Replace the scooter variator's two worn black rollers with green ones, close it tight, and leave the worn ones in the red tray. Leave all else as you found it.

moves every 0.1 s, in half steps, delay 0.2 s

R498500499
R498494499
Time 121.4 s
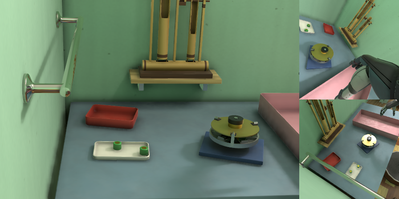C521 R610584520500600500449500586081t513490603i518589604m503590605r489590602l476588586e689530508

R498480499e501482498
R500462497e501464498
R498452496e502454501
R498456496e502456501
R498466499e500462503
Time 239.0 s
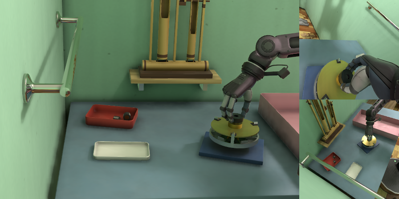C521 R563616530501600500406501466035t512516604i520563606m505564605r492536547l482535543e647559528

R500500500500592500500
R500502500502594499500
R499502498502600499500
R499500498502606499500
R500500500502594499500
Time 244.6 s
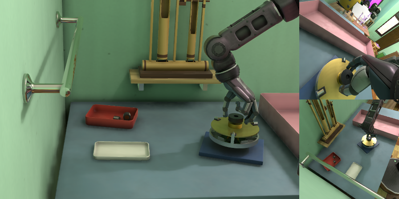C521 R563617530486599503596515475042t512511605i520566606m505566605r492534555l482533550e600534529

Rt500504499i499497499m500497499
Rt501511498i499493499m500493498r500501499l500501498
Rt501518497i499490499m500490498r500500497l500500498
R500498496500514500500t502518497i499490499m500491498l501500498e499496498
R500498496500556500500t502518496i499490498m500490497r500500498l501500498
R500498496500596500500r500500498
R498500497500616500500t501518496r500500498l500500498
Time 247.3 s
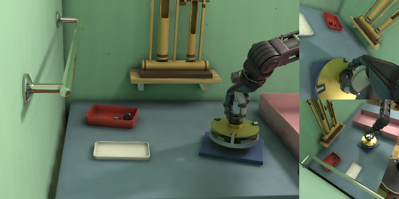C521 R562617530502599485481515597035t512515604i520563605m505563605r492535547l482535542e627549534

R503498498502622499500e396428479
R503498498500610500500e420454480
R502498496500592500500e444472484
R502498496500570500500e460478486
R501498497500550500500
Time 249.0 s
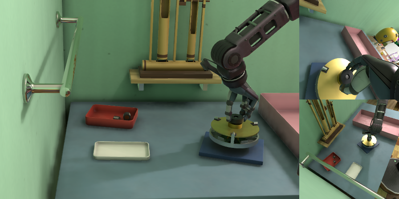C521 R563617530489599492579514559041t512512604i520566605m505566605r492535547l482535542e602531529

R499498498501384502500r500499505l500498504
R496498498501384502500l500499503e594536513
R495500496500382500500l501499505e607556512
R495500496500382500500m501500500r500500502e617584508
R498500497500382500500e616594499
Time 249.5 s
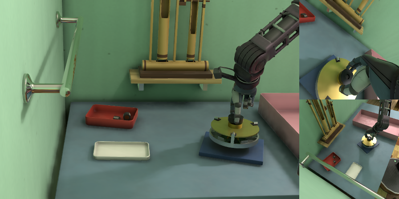C521 R562617530501599485493515599045t512510604i520568605m505568606r492534552l482533546e622538531

R501500497501382502500r500500502e604588488
R499498498501382502500l500500501e577572483
R499498498500384500500r500500502
R499500498500386500500
R498500497500388500500
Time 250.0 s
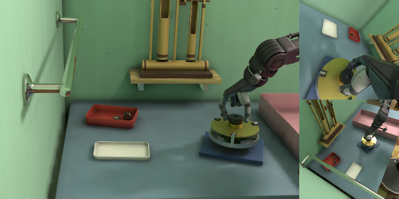C521 R562617530513599493411515544045t512510604i520568605m506568606r492534554l482533550e644556530

R498500497500386500500e482506509
R500498496500384500500
R500500496498382501500
R500500496499380503500
R500500496501378502500e433488517
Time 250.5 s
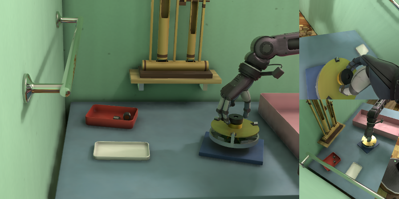C521 R563617530513599507415515449045t512510604i520568605m506568606r492534555l482533550e638557532

R502498496500380500500
R501498497500380500500e421470511
R501500497500382500500e414450503
R502498499503382501500e409422492
R502498499502382499500e409414480
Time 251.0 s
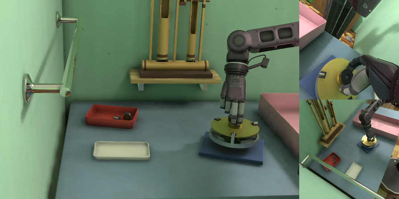C521 R562617530498599514514514402045t512510604i520568605m506568606r492534555l482533550e618551535

R503498501500384500500e417424475
R503498501500394500500e439444475
R502498499500412500500e462466482
R502500499500434500500
R502500499500454500500e488488493
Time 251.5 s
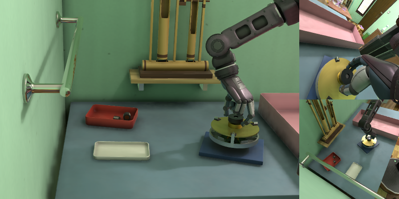C521 R563617530488599507584514448045t512510604i520568605m506568606r492534555l482533550e600535530

R501500497500474500500
hold
hold
hold
Rt500510500i500490500m500494500
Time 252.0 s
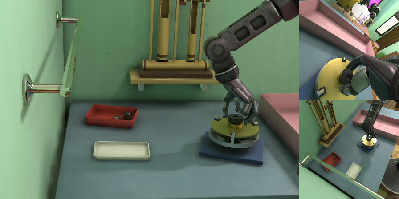C521 R563617530486599503596514475045t512510604i520568605m506568606r492534555l482533550e599533529

R499498498
Rt500505500i499494500m500494500
Ri499497499m500498499
Rt501510498i499494498m499495498r500500499l500500499
Rt502517496i499491498m499492497r500500497l500500498
R499498498500516500500t502519495i499490498m500491497l501500498
R500498496500560500500i499489498l501500498
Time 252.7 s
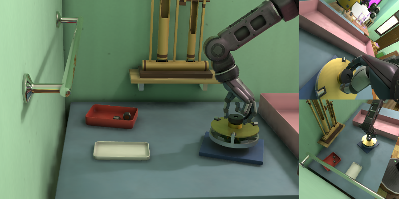C521 R563617530486599503596514475036t512514605i520563605m505564605r492534555l482533549e599533529

R500498496500600500500t501518496m500491498r500500498l501500498
R500498496500616500500r500500498
R497498495500618500500r500500498l500500498e562536519
R497498495502618499500e582554521
R498498497500618500500t502518496r500500498l500500498e594560516
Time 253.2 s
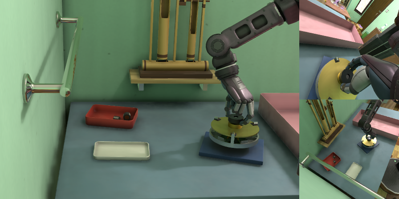C521 R563617530492599511558514419035t512515604i521562605m506564605r492534551l483533546e607539532

R496498498500620500500e595560507
R496500498500620500500e594554499
R497498499502620499500r500501499l500501499e592550491
R497498499502620499500
R498500501500620500500
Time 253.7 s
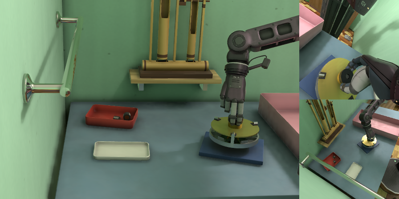C521 R562618530506599513458514410035t512515604i521562605m506563605r492534549l482533544e630553533

R498498501500620500500r499501499l500501499
R498498501500616500500
R498500501500616500500e531522489
R500498500500616500500
R500498500500616500500
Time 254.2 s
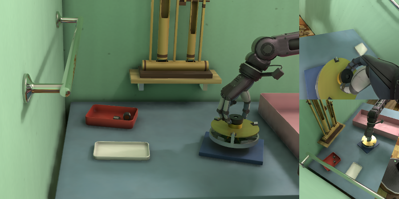C521 R562618530515599501402515490035t512515604i521562605m505563605r491535548l482535543e644558529

R500500500500618500500
R501500502500618500500e449484516
R501498502500612500500
R500498500499608498500e424460518
R501500497499610498500e397416510
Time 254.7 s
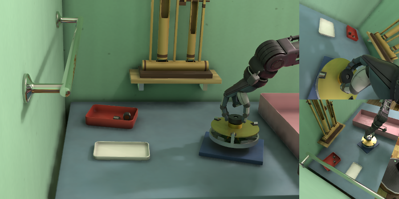C521 R562618530508599488441514579035t512515604i521562605m505564605r491535548l482535543e637556532

R502498499501616497500e382390498
R503498498501620497500e383400485
R503498498502620499500e399430480
R503498498500606500500e425456480
R502498496500590500500e442466480
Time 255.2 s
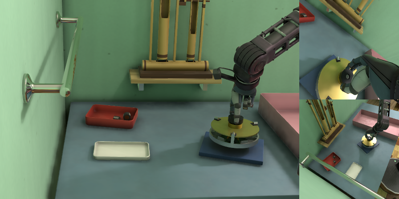C521 R562618530495599487534514593035t512515604i521562605m505564605r491535548l482535543e610535531

R502498496500568500500e460478486
R501498497500548500500
R501498497500528500500
hold
Rt503519496i498490498r500501499
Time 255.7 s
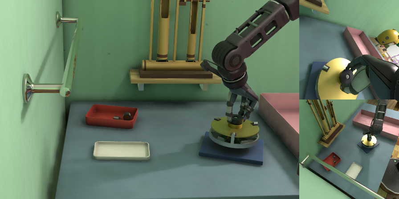C521 R563618530488599493584514552035t512515604i521562605m505563605r491535548l482535543e600531528

hold
hold
R501498497498498501500t502511498i499494499m500494498
R501498497498496501500t500502500i500499500m500499500
R499498498500494500500t500498500i500502500m500502500
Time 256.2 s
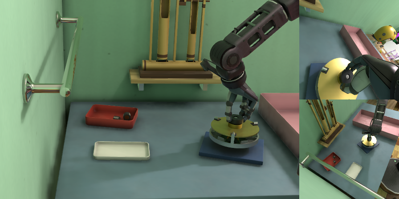C521 R563618530488599493585514552035t512515604i520562605m505563605r491536547l482535543e600531528

R499498498500484500500t499497500i500504500m500504500
R499498498500448500500t500496500i500504500m500505500
R500498500501408502500m500503500
R499498498501386502500t500499500i500502500r500498502l500499502e564514511
R498500497500382500500r500498505l500499504e582528516
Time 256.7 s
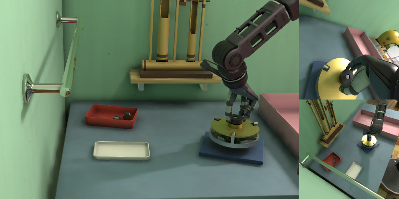C521 R563618531491599489561514578045t512510604i521567605m505568605r491536547l482535543e604531529

R496500498500384500500r500498505e592538514
R496500498500384500500i499500500r500500502e607556512
R498498497500384500500r500500502l501499503e618580505
R498500497501382502500e619592497
R498500497501380502500r500500502e597588488
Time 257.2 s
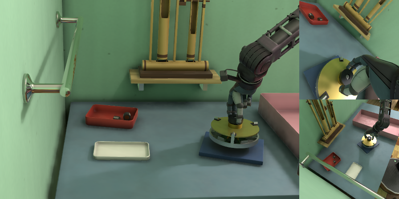C521 R562618530504599486473515595045t512510604i520568605m505568605r491534552l482534547e628543532

R499500498500382500500r500500502l500500501e571572485
R499500498500384500500l500500501
R499500498500386500500r500500502
R498498497501386502500r500500501
R500498496501386502500e479508509
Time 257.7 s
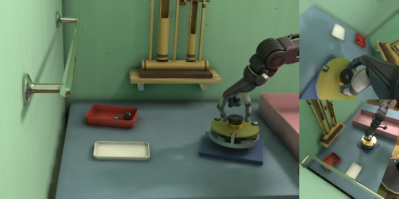C521 R563618530514599496404515525045t512510604i520568605m505568605r492534555l482533550e644557529

R500500496500384500500
R500500496500382500500
R500498496500380500500
R500498496498382501500e428486518
R502500496500380500500
